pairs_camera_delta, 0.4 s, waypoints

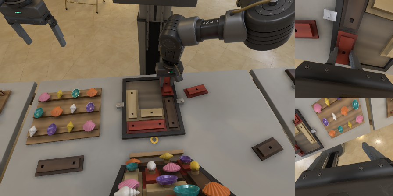R -344 -192 504, -1 54 84, -100 -8 4, 110. L 92 -70 720, -1 54 84, -100 7 -5, 35. Camera 1393, 1 -54 -84

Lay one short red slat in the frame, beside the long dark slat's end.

R: position x=+0 y=+0 z=+0 rotation rx=+0.0 ry=+0.1 rz=+0.0 | L: position x=+0 y=+2 z=+3 rotation rx=+0.0 ry=-0.1 rz=+0.0 grip=-4
